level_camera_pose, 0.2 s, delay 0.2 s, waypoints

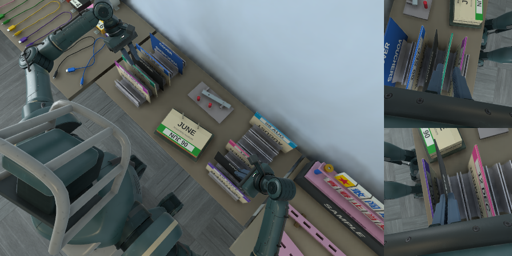R 207 897 141, -36 87 35, 69 0 72, 2. L -194 859 577, 36 86 -35, -69 0 -72, 20. Base. Camera 1807, 4 95 32, 100 -4 0
R552724285464587535569500572002 L452715394536586465431500428020 B500500500

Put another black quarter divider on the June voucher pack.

R552711285464586536569499572000
